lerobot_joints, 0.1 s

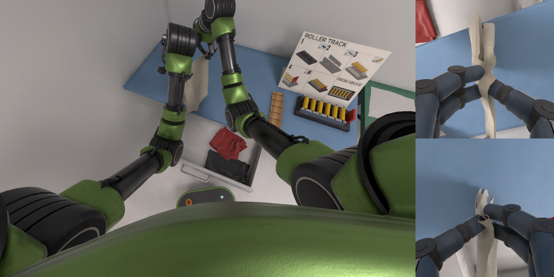R joints -9 45 87 19 -93 143, 731 -100 1090, 16 -10 -98, -65 -76 -3, 0, tips 0 -7 142, 12 7 144, -12 8 145. L joints -27 35 107 -35 -106 -135, 615 17 1090, 17 -12 -98, 81 58 7, 0, tips 0 6 141, 12 -8 144, -12 -8 144. Torso joints 601. Base. Head -9 66. Camera 95 -9 1584, 40 -6 -91, -15 -99 0
{"right_j1.pos": -9.1, "right_j2.pos": 45.4, "right_j3.pos": 87.0, "right_j4.pos": 18.8, "right_j5.pos": -92.7, "right_j6.pos": 143.4, "right_grip.pos": 0, "right_thumb_x.pos": 0.0, "right_thumb_y.pos": -6.8, "right_thumb_z.pos": 141.8, "right_index_x.pos": 11.5, "right_index_y.pos": 7.3, "right_index_z.pos": 144.0, "right_middle_x.pos": -11.5, "right_middle_y.pos": 8.0, "right_middle_z.pos": 144.7, "left_j1.pos": -26.7, "left_j2.pos": 35.0, "left_j3.pos": 107.1, "left_j4.pos": -34.8, "left_j5.pos": -105.8, "left_j6.pos": -134.6, "left_grip.pos": 0, "left_thumb_x.pos": 0.0, "left_thumb_y.pos": 5.9, "left_thumb_z.pos": 141.1, "left_index_x.pos": 11.5, "left_index_y.pos": -8.3, "left_index_z.pos": 144.2, "left_middle_x.pos": -11.5, "left_middle_y.pos": -7.7, "left_middle_z.pos": 143.6, "t1.pos": 601.5, "forward.pos": 0.0, "left.pos": 0.0, "turn_left.pos": 0.0, "pan.pos": -8.6, "tilt.pos": 65.8}

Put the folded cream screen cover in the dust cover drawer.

{"right_j1.pos": -12.4, "right_j2.pos": 44.6, "right_j3.pos": 88.2, "right_j4.pos": 18.3, "right_j5.pos": -91.9, "right_j6.pos": 145.1, "right_grip.pos": 0, "right_thumb_x.pos": 0.0, "right_thumb_y.pos": 14.3, "right_thumb_z.pos": 129.1, "right_index_x.pos": 11.5, "right_index_y.pos": -10.0, "right_index_z.pos": 135.3, "right_middle_x.pos": -11.5, "right_middle_y.pos": -10.6, "right_middle_z.pos": 135.4, "left_j1.pos": -24.3, "left_j2.pos": 31.9, "left_j3.pos": 112.9, "left_j4.pos": -35.1, "left_j5.pos": -106.4, "left_j6.pos": -137.4, "left_grip.pos": 0, "left_thumb_x.pos": 0.0, "left_thumb_y.pos": -13.8, "left_thumb_z.pos": 129.9, "left_index_x.pos": 11.5, "left_index_y.pos": 10.0, "left_index_z.pos": 135.3, "left_middle_x.pos": -11.5, "left_middle_y.pos": 8.2, "left_middle_z.pos": 136.4, "t1.pos": 601.5, "forward.pos": 0.0, "left.pos": -0.2, "turn_left.pos": 0.0, "pan.pos": -8.5, "tilt.pos": 65.8}
